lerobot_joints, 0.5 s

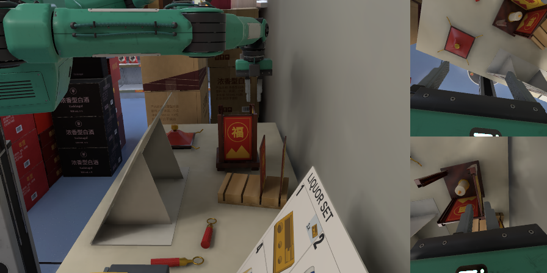R joints 88 3 -93 60 -91 86 -18, 695 50 232, 1 0 -100, 96 -26 1, 22. L joints 103 49 -87 115 103 -98 66, 508 216 398, 0 0 -100, 0 -100 0, 110. Torso joints 746. Base. Camera 321 -1038 528, 18 92 -35, 98 -20 -4
{"right_j1.pos": 87.7, "right_j2.pos": 3.1, "right_j3.pos": -93.0, "right_j4.pos": 60.1, "right_j5.pos": -91.0, "right_j6.pos": 85.6, "right_j7.pos": -17.6, "right_grip.pos": 20, "left_j1.pos": 103.3, "left_j2.pos": 49.5, "left_j3.pos": -86.8, "left_j4.pos": 114.6, "left_j5.pos": 103.4, "left_j6.pos": -98.3, "left_j7.pos": 66.2, "left_grip.pos": 100, "t1.pos": 746.1, "forward.pos": 0.0, "left.pos": 0.0, "turn_left.pos": 0.0}

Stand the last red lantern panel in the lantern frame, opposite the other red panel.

{"right_j1.pos": 89.1, "right_j2.pos": 22.0, "right_j3.pos": -92.7, "right_j4.pos": 79.8, "right_j5.pos": -90.9, "right_j6.pos": 86.7, "right_j7.pos": -10.3, "right_grip.pos": 28, "left_j1.pos": 103.3, "left_j2.pos": 49.6, "left_j3.pos": -86.8, "left_j4.pos": 114.6, "left_j5.pos": 103.4, "left_j6.pos": -98.3, "left_j7.pos": 66.2, "left_grip.pos": 100, "t1.pos": 746.0, "forward.pos": -0.1, "left.pos": -0.1, "turn_left.pos": 0.0}
